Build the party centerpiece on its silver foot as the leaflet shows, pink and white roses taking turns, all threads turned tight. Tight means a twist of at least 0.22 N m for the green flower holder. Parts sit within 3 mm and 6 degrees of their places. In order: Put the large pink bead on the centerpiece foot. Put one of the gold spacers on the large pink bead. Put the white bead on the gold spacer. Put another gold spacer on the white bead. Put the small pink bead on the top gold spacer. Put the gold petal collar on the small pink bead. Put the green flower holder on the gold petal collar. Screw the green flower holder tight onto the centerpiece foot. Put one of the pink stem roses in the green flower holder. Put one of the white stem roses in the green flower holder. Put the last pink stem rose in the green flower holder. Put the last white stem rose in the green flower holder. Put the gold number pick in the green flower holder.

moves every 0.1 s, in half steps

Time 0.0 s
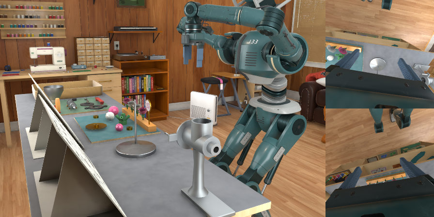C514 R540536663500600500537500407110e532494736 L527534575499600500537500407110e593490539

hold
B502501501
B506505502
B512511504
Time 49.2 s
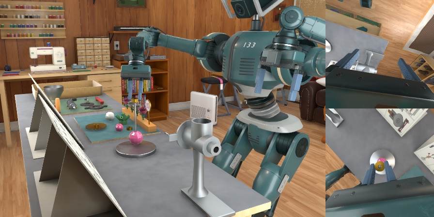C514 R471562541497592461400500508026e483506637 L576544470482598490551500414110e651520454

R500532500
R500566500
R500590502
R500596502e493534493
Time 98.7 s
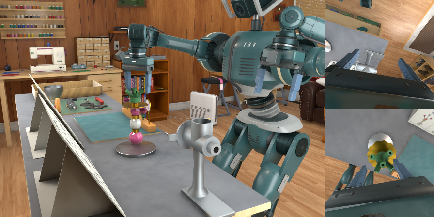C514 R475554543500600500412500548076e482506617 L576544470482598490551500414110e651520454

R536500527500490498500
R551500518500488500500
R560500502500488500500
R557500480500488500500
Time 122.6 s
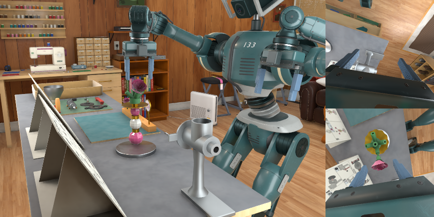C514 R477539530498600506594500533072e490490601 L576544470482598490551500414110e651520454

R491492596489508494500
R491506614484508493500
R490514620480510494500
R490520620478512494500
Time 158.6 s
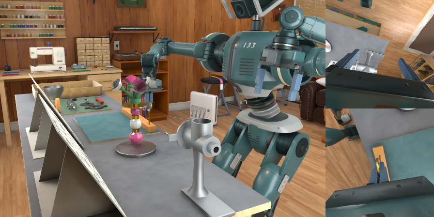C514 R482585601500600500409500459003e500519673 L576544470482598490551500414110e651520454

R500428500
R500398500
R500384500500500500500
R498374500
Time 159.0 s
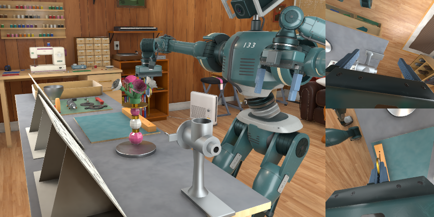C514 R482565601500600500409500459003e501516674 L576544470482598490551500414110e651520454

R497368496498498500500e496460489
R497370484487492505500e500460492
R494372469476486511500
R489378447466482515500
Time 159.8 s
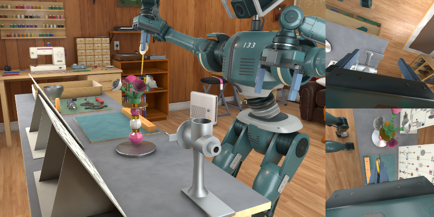C514 R478517580490596473423475442003e495498661 L576544470482598489551500414110e651520454

R481462379506476511500e470442386
R479484380523476501500e474446356
R480500384538478494500
R484520395539482492500
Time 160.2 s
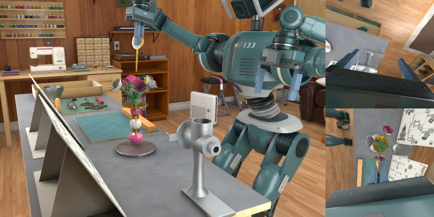C514 R474511554493599486435485425003e490486630 L576544470482598489551500414110e651520454

R489538415533486493500e509486363
R491548447520490496500e510492420
R493546477506494501500
R497530495
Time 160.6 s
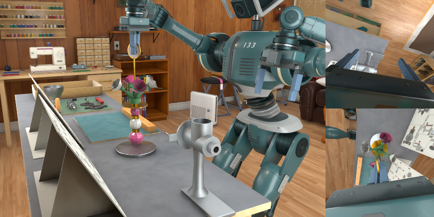C514 R472520541497600502442500419003e491484611 L576544470482598490551500414110e651520454

R498512500500500500500
hold
hold
R500512502
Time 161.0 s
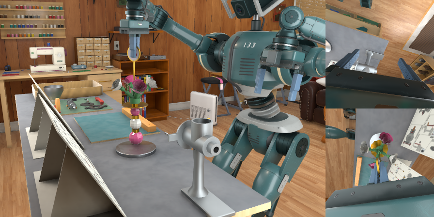C514 R472521541497600502442500419003e490485611 L576544470482598490551500414110e651520454

R501522504
R501524504
R500518500
R500514498
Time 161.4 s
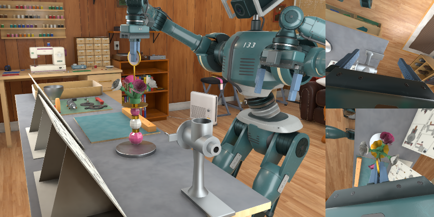C514 R472526541497600502442500419003e489487612 L576544470482598490551500414110e651520454

R500512500
hold
hold
hold
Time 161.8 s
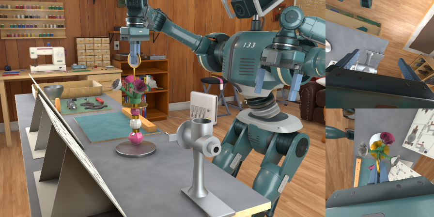C514 R472527541497600502441500419003e489487612 L576544470482598490551500414110e651520454

R500510500
R500522500
R500528500
R500524498
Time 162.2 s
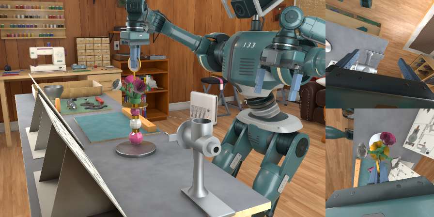C514 R472532541497600502441500419003e488489613 L576544470482598490551500414110e651520454

R500516498
hold
R500502500
hold
R500502500500500500521
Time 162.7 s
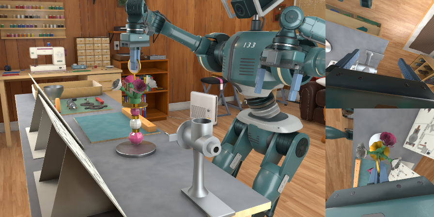C514 R472533541497600502441500419003e488490613 L576544470482598490551500414110e651520454

hold
hold
hold
hold
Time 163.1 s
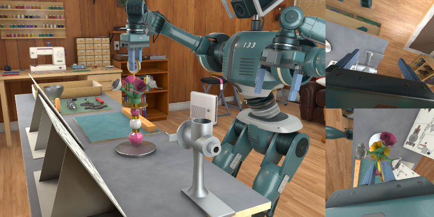C514 R472533541497600502441500419024e488490613 L576544470482598490551500414110e651520454

R500500500
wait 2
R500468500
R500438500
R503426504
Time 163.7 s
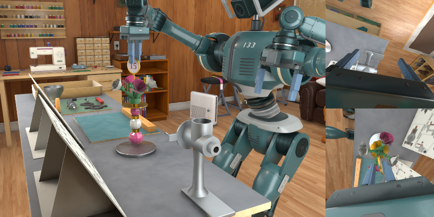C514 R472525541497600502441500419024e489487612 L576544470482598490551500414110e651520454

R507434513e518470500
R516450538e512474528
R529468561e504484560
R539486588e500494590
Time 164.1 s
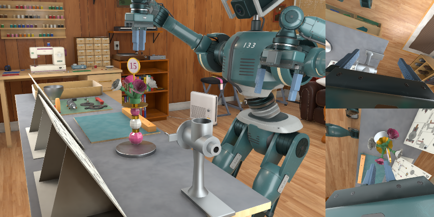C514 R477515551497600502442500419024e491482618 L576544470482598490551500414110e651520454

R546500605
R549512608
R548518604502500498500
R540518586
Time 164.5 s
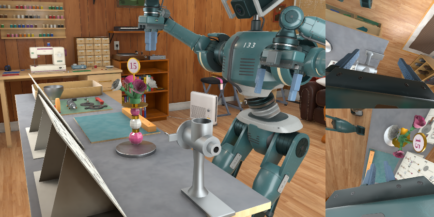C514 R487518574496600502442499419024e492485641 L576544470482598490551500414110e651520454

R529516561
R515508534
hold
R500500500
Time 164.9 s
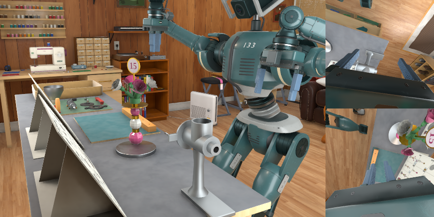C514 R490519580497600502442500419024e494489650 L576544470482598490551500414110e651520454

hold
R500502500
hold
hold
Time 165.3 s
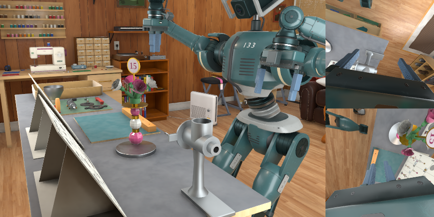C514 R490519580497600503442500419024e494489649 L576544470482598490551500414110e651520454

hold
hold
hold
hold
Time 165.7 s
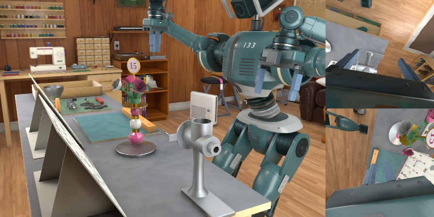C514 R490519580497600503442500419024e494489649 L576544470482598490551500414110e651520454

done
